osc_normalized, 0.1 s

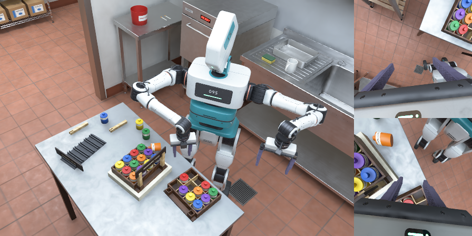R 409 -76 122, -15 -3 -99, -44 90 4, 66. L 433 378 249, 0 0 -100, -1 -100 0, 128. Base. Camera 1437 205 1406, -69 -22 -69, -33 94 4

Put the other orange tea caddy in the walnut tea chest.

[-0.068, -0.045, 0.001, 0.006, 0.038, -0.156, -0.04, 0.000, 0.000, 0.000, 0.000, 0.000, 0.000, -1.00, 0.000, 0.000, 0.000]
